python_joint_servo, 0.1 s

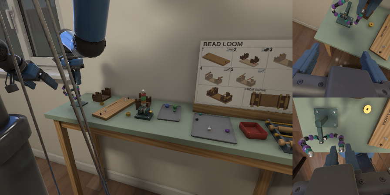R joints -30 25 75 0 -100 45, 516 39 975, 0 0 -100, -25 -97 0, 20. L joints -21 -33 130 -7 -54 11, 372 127 1008, 67 -15 -73, -22 -98 0, 94. Torso joints 831. Base. Camera -312 -246 1197, 92 -10 -37, -11 -99 -2
right.servo_j([-0.530, 0.430, 1.315, -0.003, -1.741, 0.778])
right.gripper.move(0.020)
left.servo_j([-0.369, -0.576, 2.264, -0.123, -0.943, 0.185])
left.gripper.move(0.094)
torso.move(0.831)
base.move(0.000, 0.000, 0.000)

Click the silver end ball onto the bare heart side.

right.servo_j([-0.530, 0.430, 1.340, -0.003, -1.767, 0.777])
